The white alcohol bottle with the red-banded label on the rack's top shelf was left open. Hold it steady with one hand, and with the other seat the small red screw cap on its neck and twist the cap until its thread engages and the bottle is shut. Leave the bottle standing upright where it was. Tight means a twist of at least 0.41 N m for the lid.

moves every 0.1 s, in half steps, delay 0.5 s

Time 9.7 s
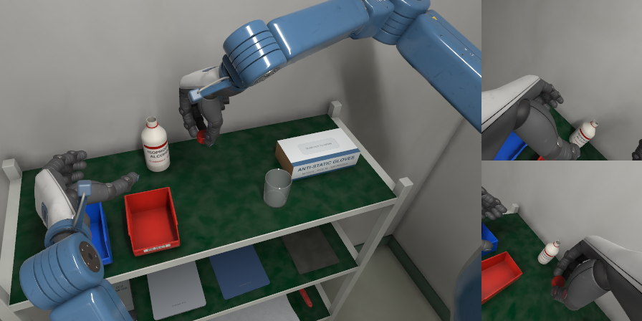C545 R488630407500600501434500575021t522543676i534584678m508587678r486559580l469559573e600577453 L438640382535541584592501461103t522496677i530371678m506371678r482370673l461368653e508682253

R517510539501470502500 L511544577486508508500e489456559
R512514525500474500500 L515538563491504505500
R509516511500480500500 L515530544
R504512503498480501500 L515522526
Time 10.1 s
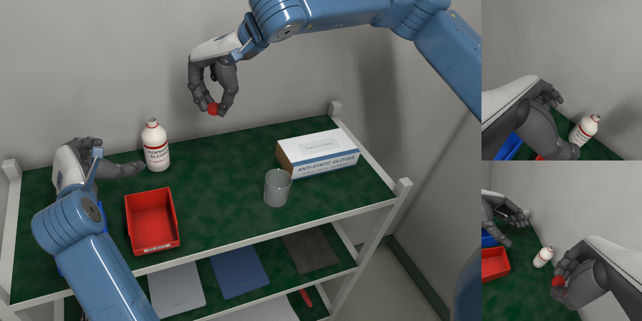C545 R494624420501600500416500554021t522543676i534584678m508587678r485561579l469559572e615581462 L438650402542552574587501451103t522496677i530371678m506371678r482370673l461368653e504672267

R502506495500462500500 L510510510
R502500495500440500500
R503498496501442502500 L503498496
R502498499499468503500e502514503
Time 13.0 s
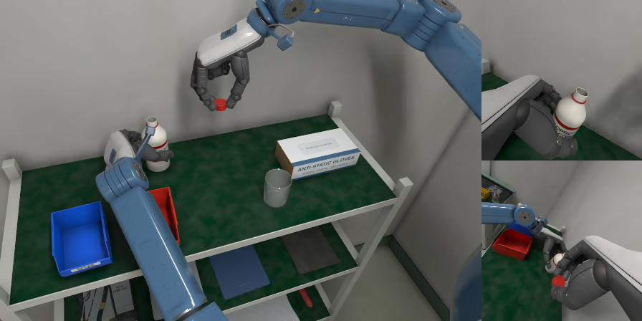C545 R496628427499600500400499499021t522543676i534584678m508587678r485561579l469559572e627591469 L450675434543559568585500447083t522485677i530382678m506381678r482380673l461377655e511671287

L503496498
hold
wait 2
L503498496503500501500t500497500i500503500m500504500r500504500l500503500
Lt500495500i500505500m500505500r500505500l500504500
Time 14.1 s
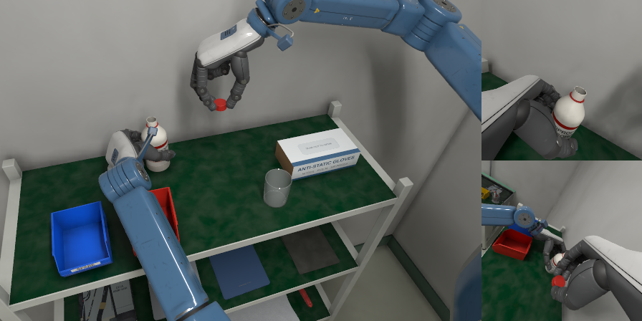C545 R496628427499600500400499499021t522543676i534584678m508587678r485561579l469559572e628591469 L450675435543559569585501447078t522483677i530384678m506384678r482383673l461381655e512672287

Lt500501500i500505500m500505500r500505500l500504500
L502496495i500505500m500505500r500505500l500504500
Lt500494499i500502499m500501499r500505500l500505500
Lt501480498i500506499m500502499l500506500
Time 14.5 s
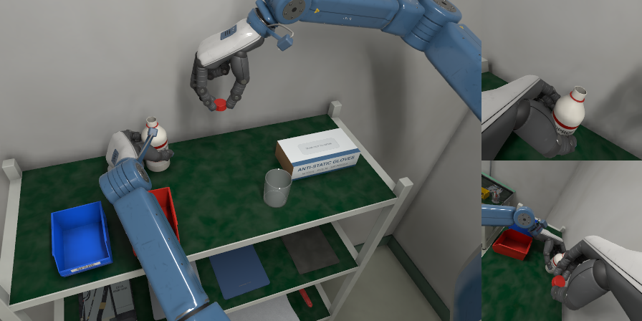C545 R496628427499600500400499499021t522543676i534584678m508587678r485561579l469559572e628591469 L450675435542559569585501447067t522478677i530391678m506390678r483390673l461386655e512672287

Lt502469495i500511498m500505499
Lt502470494i500515497m500508498
L503494496t502470494i500518497m500512498r500502500
L509482495i499519497m500512497r500504500l500502500
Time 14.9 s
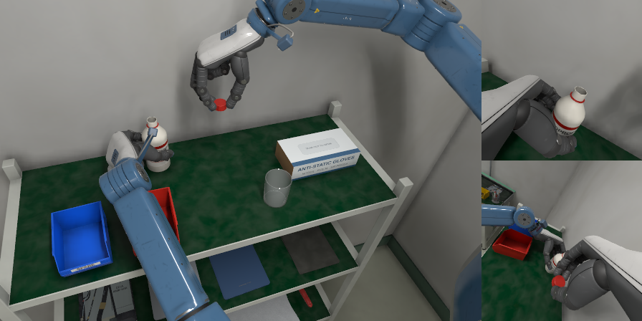C545 R496628427499600500400499499021t522543676i534584678m508587678r485561580l469559572e628591469 L450675435542559569585501447063t522479677i529396678m506395678r483396673l461391655e512672287

L519470494r500504499
L546468488r500504499l500502500
L574474481
L590480480e501524465
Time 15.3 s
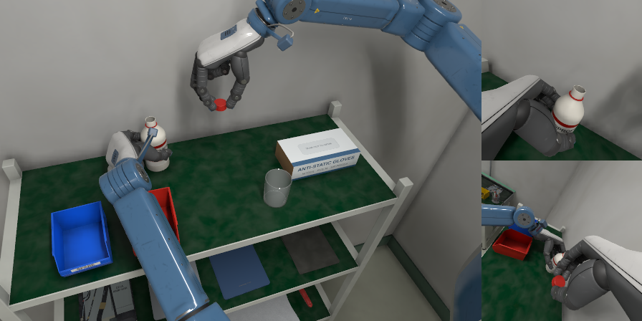C545 R496628427499600500400499499021t522543676i534584678m508587678r485561579l469559572e628591469 L450675435542559569585501447059t522473676i530394678m506393678r483398673l461396655e512672287

L594488480e491514459
L592494481e496514463
L592500481e493508463
L593502482e496510468
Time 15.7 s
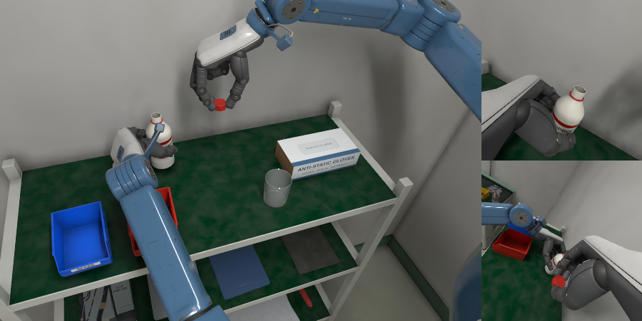C545 R496628427500600500400500499021t522543676i534584678m508587678r485561579l469559572e628591469 L459670433542559569585501448058t522474677i529395678m506394678r482400672l461398655e513676284

R501500497 L590508482e508520477
R503512496 L578514484499504498500
R503528496 L559516487
R503546496 L536522491
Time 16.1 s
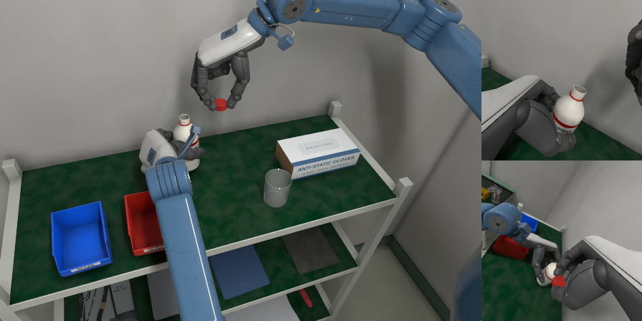C545 R496628427499600500400499499021t522543676i534584678m508587678r485561580l469559572e628591469 L478669430541559570586501448058t522474677i529395678m506394678r482400672l461398655e512681274

R500554496 L518522495t501470493
R500548496 L504512495
R501534497 L502502495
R503516496 L502496495
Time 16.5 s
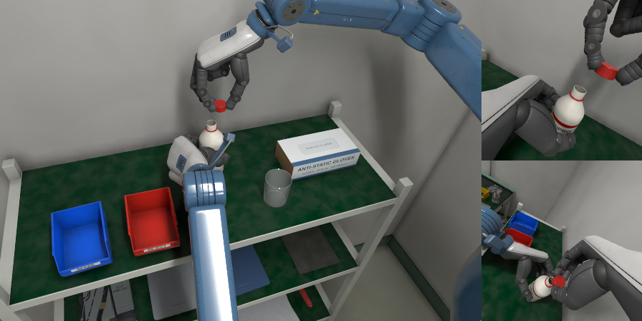C545 R496631427499600500400499499021t522543676i534584678m508587678r485561579l469559572e628592469 L494671427542559569585501448058t522474677i529395678m506394678r482400672l461398655e515687269

hold
R503496494
hold
hold
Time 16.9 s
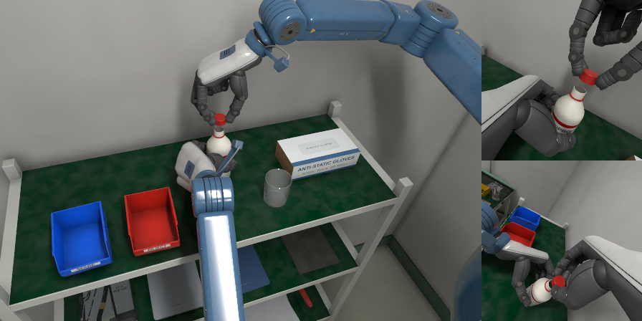C545 R496641427500600500400500499021t522543676i534584678m508587678r485561580l469559572e628596470 L496675427543559569585500447058t522474677i529395678m506394678r482400672l461398655e517689268

hold
R501498497 L501498497
L500498496
hold
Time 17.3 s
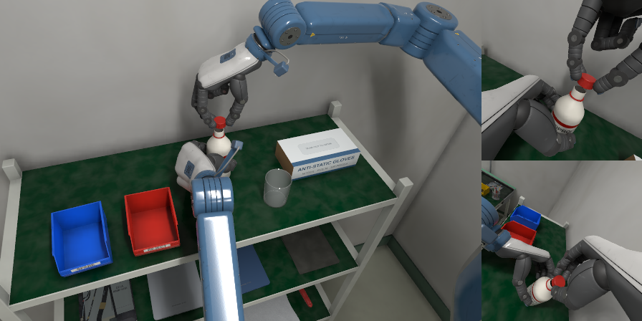C545 R496642427499600500400499499021t522543676i534584678m508587678r485561579l469559572e629597470 L496675426543559569585500447058t522474677i529395678m506394678r482400672l461398655e517688268

Rt502528491i497485495m500486494
hold
hold
R499498494
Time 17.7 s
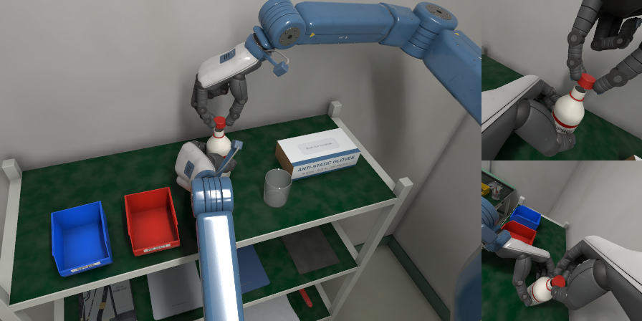C545 R496642427500600500400500499021t522543676i534584678m508587678r485561579l469559572e629597470 L496675427543559569585500447058t522474677i529395678m506394678r482400672l461398655e517688268

R497500490
R497506490
R499512494 Lt500470493
R501516497
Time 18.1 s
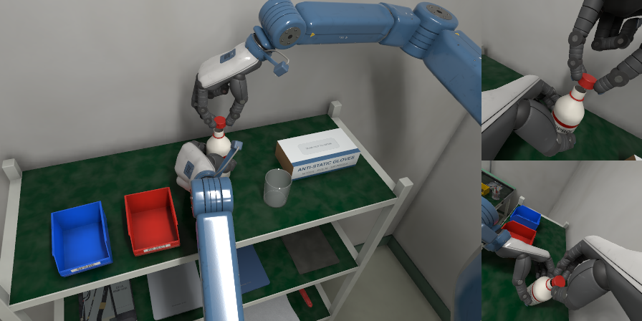C545 R496642427499600500400499499021t522543676i534584678m509587678r485561579l469559572e629597470 L496675426543559569585500447058t522474677i529395678m506394678r482400672l461398655e517688268

R503518496
R503518496e495502498
R503518496e492502498
R501518497
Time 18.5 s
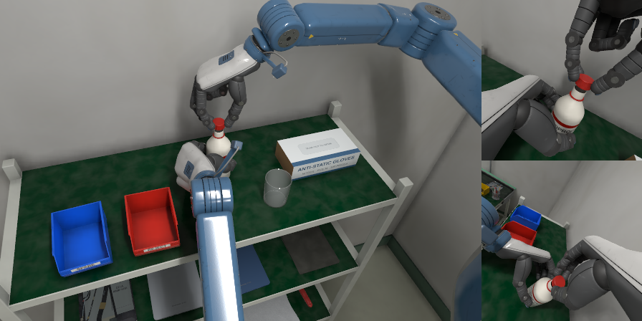C545 R495643426500600500400500499021t522543676i534584678m509587678r485561579l469559572e628597470 L496675426543559569585500447058t522474677i529395678m506394678r482400672l461398655e517688268

R501518497
hold
Ri497488496
R503512496
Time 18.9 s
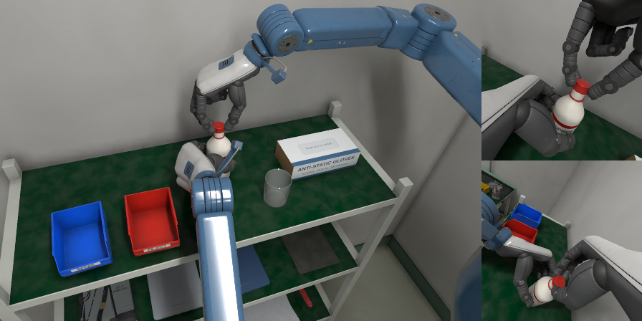C545 R495646426499600500400499499021t521543676i534584678m509587678r485561579l469559572e628597470 L496675426543559569585501447058t521474677i529395678m506394678r482400672l461398655e517689268

R504492500
R506472503
R506470503500500500500 L501498497
hold
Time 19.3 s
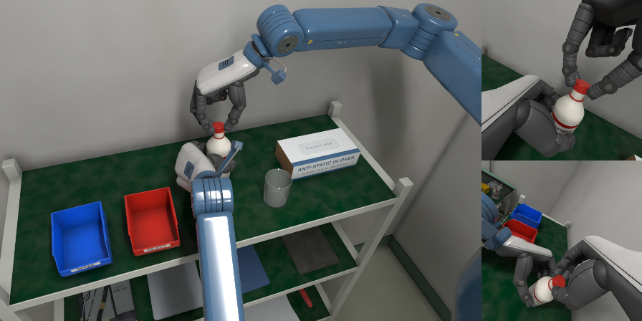C545 R495646426499600500400499499021t521543676i534584678m509587678r485561579l469559572e628598470 L496675426543559569585501447058t521474677i529395678m506394678r482400672l461398655e517689268

hold
hold
R499500489
R497506486
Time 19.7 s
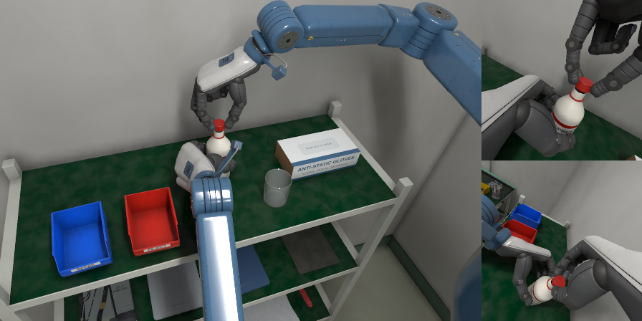C545 R495642427500600500400500499021t521543676i533584678m509587678r485561579l469559572e629596470 L495675427543559569585500447058t521474677i529396678m506394678r482400672l461398655e517689268

R498510488
R501508493
R502502495
hold
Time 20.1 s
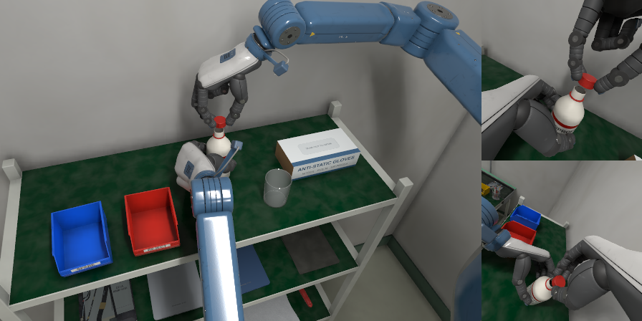C545 R496642427500600500400500499021t521543676i533584678m509587678r485561579l469559572e628596470 L496675426543559569585501447058t521474677i529396678m506394678r482400672l461398655e517689268

hold
R501504497
R501510497
R503512496
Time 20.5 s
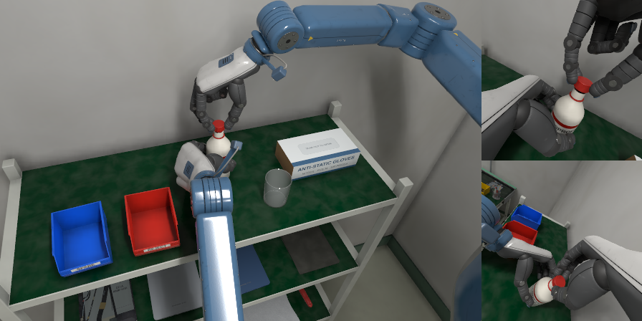C545 R495644425500600500400500499021t521543676i533584678m509587678r485561580l469559572e628597470 L495675426543559569585500447058t521474677i529396678m506394678r482400672l461398655e517689268

R503512496
R503512496
R501510497
R500504496
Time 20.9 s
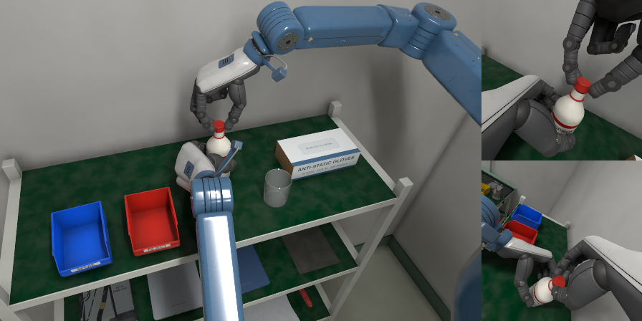C545 R495645426500600500400500499021t521543676i533584678m509587678r485561579l469559572e628597470 L496675426543559569585500447058t521474677i529396678m506394678r482400672l461398655e517689268

hold
hold
hold
R501502497500528500500e485508497
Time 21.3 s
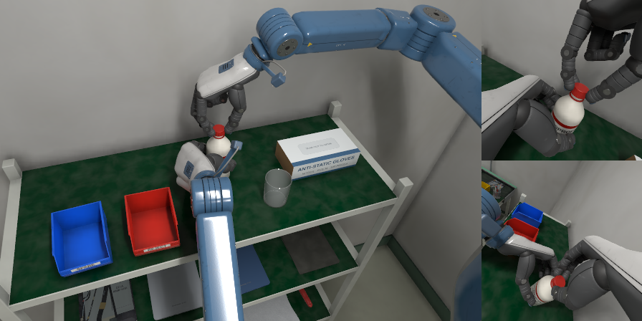C545 R495648425500600500400500499021t521543676i533584678m509587678r485561579l469559572e628599470 L496675426543559569585500447058t521474677i529395678m506394678r482400672l461398655e517689268

R501502497500558500500
R502502495500574500500
R501502493500580500500
R499502494502586499500
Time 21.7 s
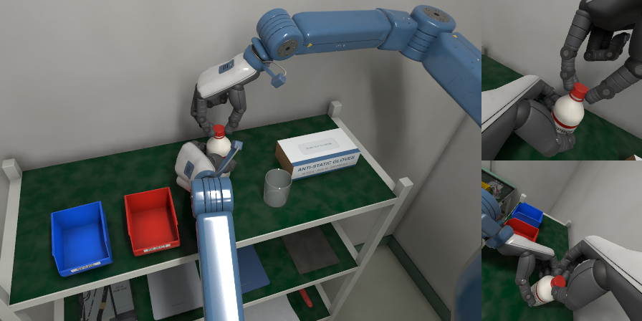C545 R495648425500600500400500499021t521543676i533584678m509587678r485561579l469559572e628599470 L496675426543559569585500447058t521474677i529395678m506394678r482400672l461398655e517689268

R500502496501592497500e409472459
R502502495501598497500t502528490i498487495
R501502493503602496500
R500504491502604495500e389450429
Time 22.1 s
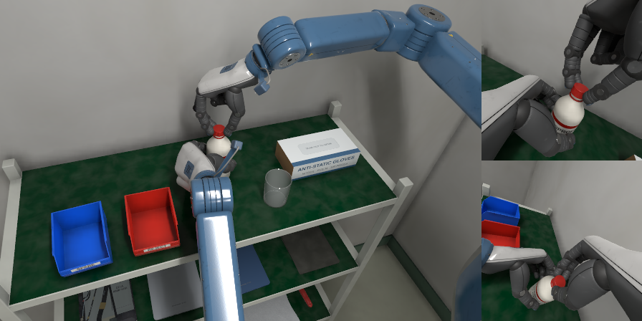C545 R495648425499600499411500545021t521543676i533584678m509587678r485561580l469559572e622597468 L496675426543559569585501447058t521474677i529396678m506394678r482400672l461398655e517688268

R500504491502604495500e400410416
R502504492502604495500e409390402 Lt502469493
R502504492502604495500e414396392
R502504492500604496500e419410387
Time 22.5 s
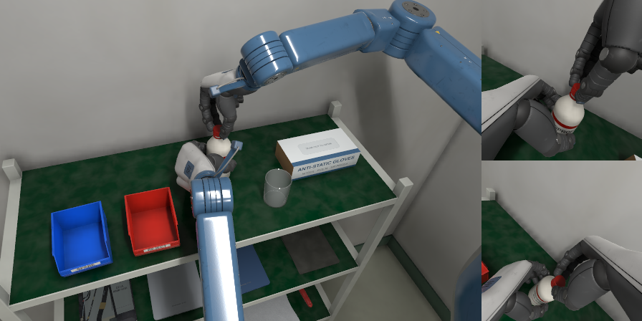C545 R495648426498600498460501592021t521543676i534584678m509587678r485561580l469559572e605592460 L496675426543559569585501447058t521474677i529396678m506394678r482400672l461398655e517689268

R502504495500602496500e423436392
R500502496498602497500e429486418
R500502496498604497500
R503504496497604499500e446550473
